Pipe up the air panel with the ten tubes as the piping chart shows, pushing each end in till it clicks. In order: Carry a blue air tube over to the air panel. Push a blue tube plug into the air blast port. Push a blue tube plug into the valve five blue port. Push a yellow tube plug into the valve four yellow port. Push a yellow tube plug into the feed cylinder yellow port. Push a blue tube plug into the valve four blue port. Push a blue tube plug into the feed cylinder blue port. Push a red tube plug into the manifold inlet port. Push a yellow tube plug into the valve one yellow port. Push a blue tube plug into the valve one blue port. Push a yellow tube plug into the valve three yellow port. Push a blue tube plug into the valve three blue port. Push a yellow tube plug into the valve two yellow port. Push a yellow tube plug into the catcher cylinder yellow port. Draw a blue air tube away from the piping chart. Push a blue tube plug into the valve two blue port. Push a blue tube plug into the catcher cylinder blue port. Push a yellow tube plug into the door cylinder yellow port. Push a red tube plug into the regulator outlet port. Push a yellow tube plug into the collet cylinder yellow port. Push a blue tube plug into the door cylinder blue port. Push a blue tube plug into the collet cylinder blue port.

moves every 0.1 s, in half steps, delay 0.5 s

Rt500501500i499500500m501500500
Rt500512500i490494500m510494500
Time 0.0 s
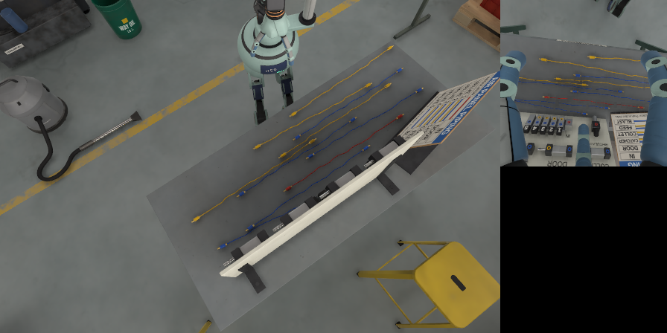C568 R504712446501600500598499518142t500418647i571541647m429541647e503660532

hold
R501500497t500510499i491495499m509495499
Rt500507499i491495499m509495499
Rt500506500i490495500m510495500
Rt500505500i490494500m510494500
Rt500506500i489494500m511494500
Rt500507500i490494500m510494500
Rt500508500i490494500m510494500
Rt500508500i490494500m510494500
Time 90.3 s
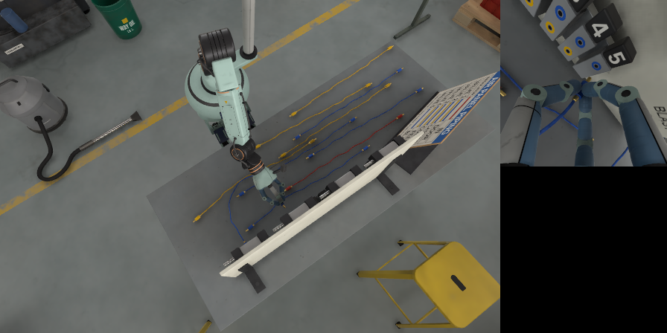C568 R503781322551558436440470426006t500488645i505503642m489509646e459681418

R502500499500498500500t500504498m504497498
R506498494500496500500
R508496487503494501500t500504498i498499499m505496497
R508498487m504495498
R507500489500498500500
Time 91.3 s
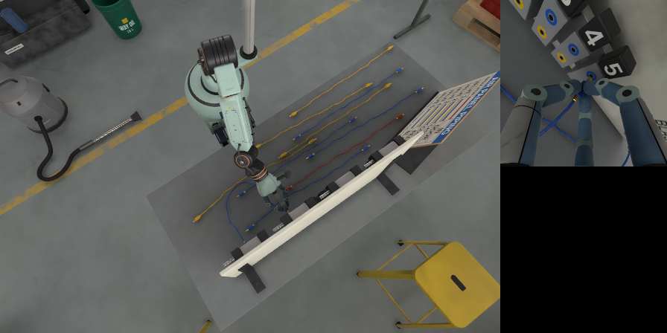C568 R507781317552559439443471423008t500488645i507504644m489510646e460683415

R501500497
R503500497
R503500497
R504500494
R504500494i499500500m505495498
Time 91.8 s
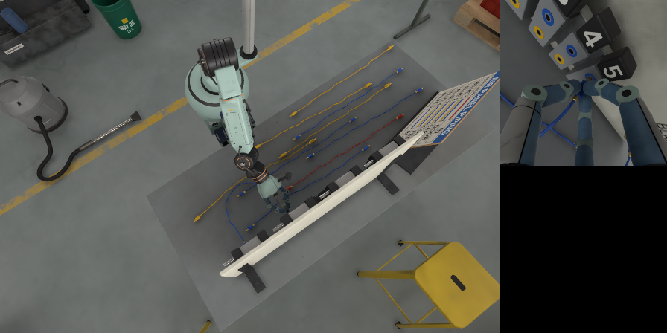C568 R507782315552559439443471423007t500488645i507504643m489510646e460684414

R504500494t500505498i498499499m506495497
R504500494t500506497i497498498m508494496
R504500494t500507497i496498498m509494495
Rt500508496i495497497m511493494
Rt500509496i495497497m511492493
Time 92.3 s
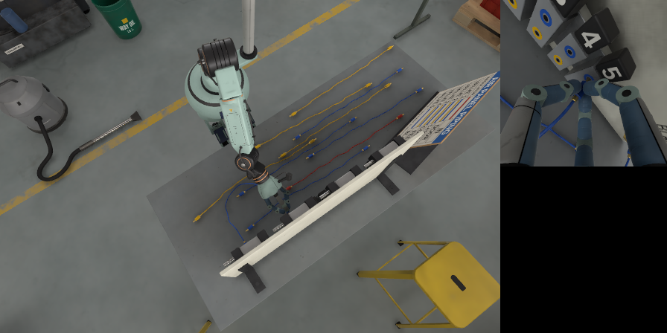C568 R508782315552559439443471423007t500488645i507504643m488509646e460685413

hold
Rt500509496m508492495
Rt500507497i497498499m506494497
Rt500502499i499499500m502498499
R500502500497500499500t500499500i501501500m499500500
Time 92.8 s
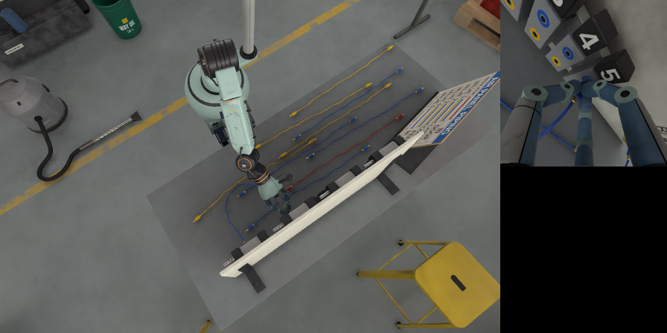C568 R508782314552559439443471423005t500489645i505503642m489509646e460685413

R501504504488502491500t500496500i503502500m497501500
R499508504477506483500t500496500i504502500m497501500
R496510506469508479500
R495510504469508479500t500499500
R495510504469506479500m499500500
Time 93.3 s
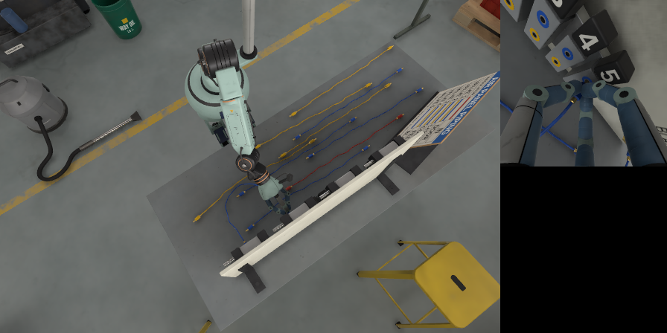C568 R508782314552559439443471423003t500489645i504502642m491510646e460685413

R496512506469506479500i502501501
R496512506469508479500i501501500
R498510505474506481500
R497506503483504489500
hold
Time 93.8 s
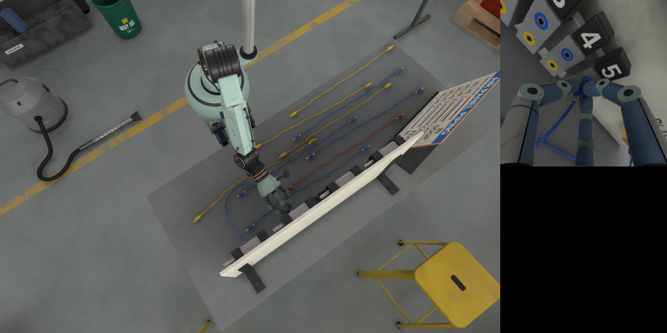C568 R508783315556538427435465432011t500485645i507504642m488511646e462689410

hold
hold
R500502500t500502502i503501504m501495501
R499504498
Rt500503501i501500503m502496501
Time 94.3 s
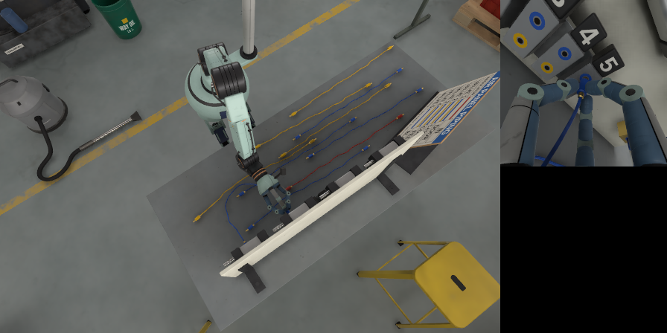C568 R507785316556511418426461445012t500485645i509506643m488511646e465699402

Rt500499500i497498501m504497500
R502498499i496498500m505497499
R503494497t500506497i495497497m506496496
R506496494t500517492i484491489m517490489
R509498490t500526485i474485479m527485478
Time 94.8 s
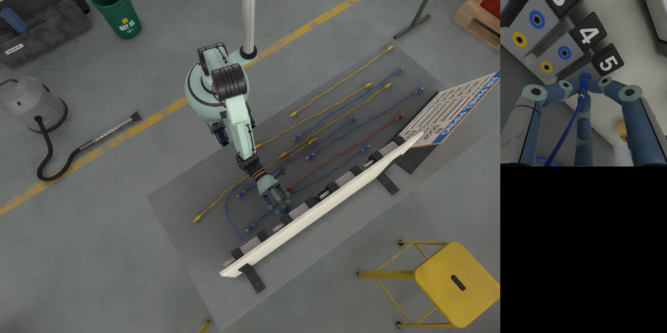C568 R507785315556510418426461445012t500486647i512507646m488507647e465700401

R511500488t500527483i471483476m529482475
R509500484i472483476
R509500484i473483477
R511500483t500525484
hold
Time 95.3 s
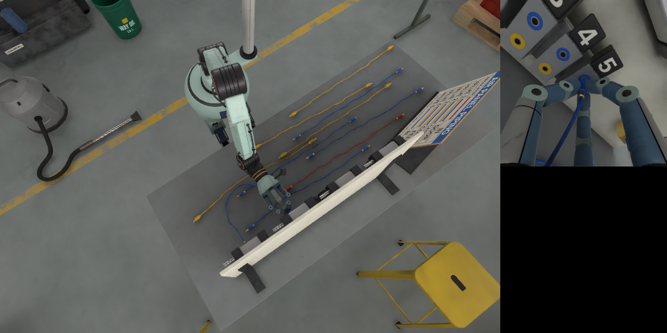C568 R508785315556511418426461445007t500487646i509506646m491506646e465699402

hold
hold
R501500497
R498500505t500519489i479486484m522485484
R496500506t500507497i492495496m508494496
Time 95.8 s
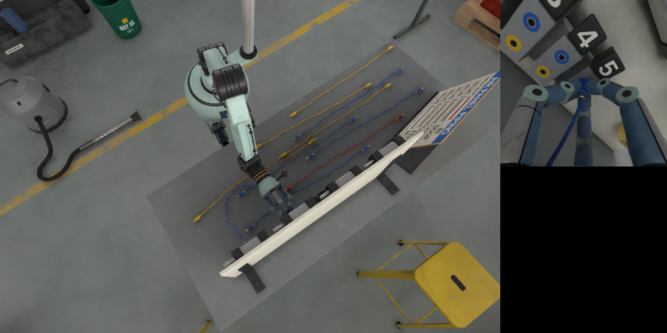C568 R509785313556511418426461445006t500488646i508506645m492506645e466700401

Rt500499500i501500500m499500500
Rt500497500i502501500m498501500
hold
hold
Ri500500499m500500499
hold
